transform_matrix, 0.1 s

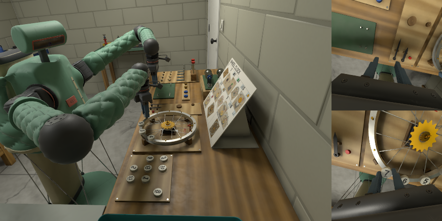R 556 -90 72, 0 -1 -100, 51 -86 0, 28. L 572 166 129, 0 0 -100, 2 -100 0, 45. Base. Camera 780 -947 559, -13 87 -48, 99 10 -8
right matrix: 0.860 0.510 -0.003 0.556 0.510 -0.860 -0.005 -0.090 -0.006 0.003 -1.000 0.072; gripper: 0.028
left matrix: 1.000 0.019 0.000 0.572 0.019 -1.000 0.002 0.166 0.000 -0.002 -1.000 0.129; gripper: 0.045
base: 0.000 0.000 0.000

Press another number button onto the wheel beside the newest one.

right matrix: 0.858 0.514 -0.004 0.556 0.514 -0.858 -0.001 -0.089 -0.004 -0.001 -1.000 0.070; gripper: 0.000
